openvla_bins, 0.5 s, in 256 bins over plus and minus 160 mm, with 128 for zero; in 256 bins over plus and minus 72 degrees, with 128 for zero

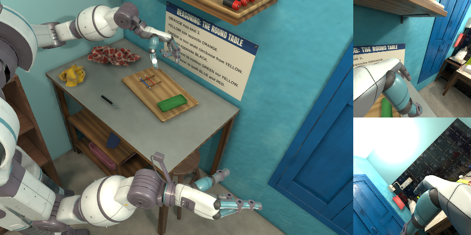R 165 190 752, 91 -17 38, 41 45 -79, 83, tips 21 -14 152, 22 125 154, 8 54 93. L -40 -237 1223, 24 95 20, -89 30 -36, 53, tips 22 -6 153, 22 -103 152, 8 -54 93. Base. Camera 1110, 8 -69 -72

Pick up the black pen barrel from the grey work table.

128 128 128 128 128 128 178 128 128 128 128 128 128 128 128 128 74 147 186 172 107 143 55 130 116 112 131 140 118 128 128 128 128 128 128
